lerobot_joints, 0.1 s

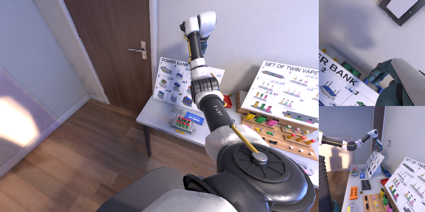R joints 66 37 58 6 -99 23, 542 -592 297, -10 13 -99, 63 -76 -16, 48, tips 15 15 124, 24 78 126, 6 78 126, -10 40 66, -21 39 59. Torso joints 348. Base. Head -32 47. Camera 77 -48 646, 55 -36 -75, -53 -85 2
{"j1.pos": 66.1, "j2.pos": 36.5, "j3.pos": 57.7, "j4.pos": 6.0, "j5.pos": -99.4, "j6.pos": 23.2, "grip.pos": 50, "thumb_x.pos": 15.0, "thumb_y.pos": 15.0, "thumb_z.pos": 124.2, "index_x.pos": 23.8, "index_y.pos": 77.9, "index_z.pos": 125.5, "middle_x.pos": 5.9, "middle_y.pos": 77.7, "middle_z.pos": 125.6, "ring_x.pos": -9.7, "ring_y.pos": 40.4, "ring_z.pos": 66.4, "little_x.pos": -20.8, "little_y.pos": 38.9, "little_z.pos": 59.4, "t1.pos": 347.6, "forward.pos": 0.0, "left.pos": 0.0, "turn_left.pos": 0.0, "pan.pos": -32.1, "tilt.pos": 47.0}

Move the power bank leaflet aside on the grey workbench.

{"j1.pos": 69.4, "j2.pos": 37.0, "j3.pos": 49.4, "j4.pos": 3.8, "j5.pos": -94.9, "j6.pos": 22.7, "grip.pos": 45, "thumb_x.pos": 15.0, "thumb_y.pos": 18.0, "thumb_z.pos": 124.1, "index_x.pos": 23.8, "index_y.pos": 77.0, "index_z.pos": 125.6, "middle_x.pos": 5.9, "middle_y.pos": 76.7, "middle_z.pos": 125.6, "ring_x.pos": -9.8, "ring_y.pos": 40.5, "ring_z.pos": 66.0, "little_x.pos": -21.4, "little_y.pos": 39.1, "little_z.pos": 59.1, "t1.pos": 347.5, "forward.pos": 0.1, "left.pos": 0.0, "turn_left.pos": 0.0, "pan.pos": -32.0, "tilt.pos": 47.0}
